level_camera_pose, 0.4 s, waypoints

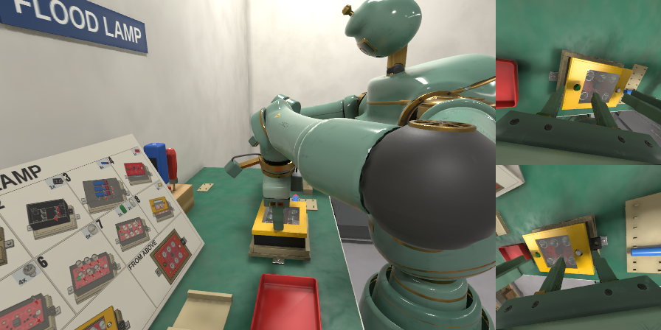R 84 262 682, -5 94 -34, 17 34 92, 50. L 59 262 541, 6 94 34, 17 -35 92, 50. Base. Camera 1137, -1 27 96, 100 3 0
R521566420495594466517534592050 L515565385506594534517465592050 B500500500

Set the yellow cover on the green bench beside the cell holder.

R521571418494594466517534592050 L515571387506594535517465592050
